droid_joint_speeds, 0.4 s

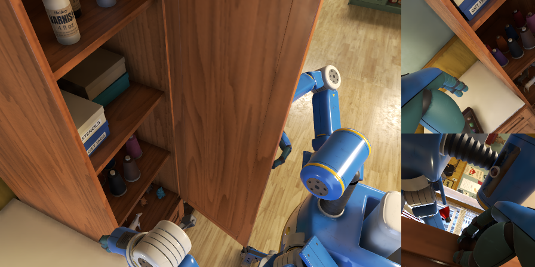R joints 119 86 -77 129 -151 -44 -145, 275 29 1317, 21 94 -28, -93 28 24, 10, tips 16 31 124, 22 56 125, 3 57 123. L joints 118 91 -56 70 93 -113 9, 445 452 1384, 0 0 -100, -100 0 0, 96, tips 15 12 123, 21 -106 124, 4 -106 125. Torso joints 540. Base. Camera 204 612 2079, 30 -59 -75, -89 -46 1

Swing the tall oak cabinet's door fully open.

[-0.18, 0.19, -0.06, -0.33, -0.08, -1.10, -0.01, 1.00, 0.000, 0.000, 0.000, 0.000, 0.000, 0.000, 0.000, 0.000, 0.000, -0.01, 0.01, 0.00, 0.01, 0.01, 0.01, 0.00, 0.00, 0.000, 0.000, 0.000, 0.000, 0.000, 0.000, 0.000, 0.000, 0.000, 0.002, 0.000, 0.000, 0.000]
